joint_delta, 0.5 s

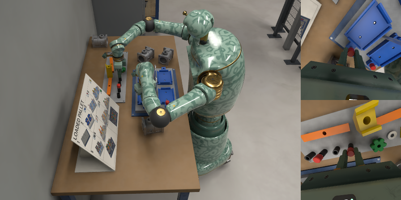R joints 108 22 -96 79 -119 104 22, 593 -114 53, 1 -1 -100, 1 -100 1, 21. L joints 101 40 -80 123 134 -122 -115, 429 143 86, 0 1 -100, -86 -51 0, 20. Torso joints 213. Base. Camera 420 1139 1104, -1 -70 -72, -100 2 0

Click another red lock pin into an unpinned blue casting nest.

R499498500495501500497479 L445501497502434516485480 B500500500
